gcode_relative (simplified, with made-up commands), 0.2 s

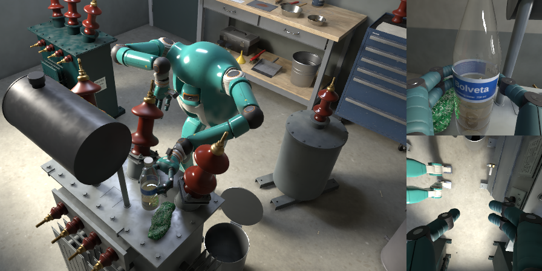R 411 76 1048, 0 0 -100, 98 20 0, 45, tips 0 -32 146, 12 31 147, -12 30 147. L 755 355 1051, 98 20 -1, 20 -98 0, 59, tips 0 40 145, 12 -36 146, -12 -36 146. Camera 1306 974 1996, -61 -45 -65, -63 77 6

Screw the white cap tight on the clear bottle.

T2 G91 G1 X0.6 Y-0.2 Z0.0 A0.0 B0.0 C0.0 S59.9
T2 M100 (thumb) 0.0 13.4 2.0
T2 M100 (index) 0.0 -11.2 2.0
T2 M100 (middle) 0.0 -10.7 1.9
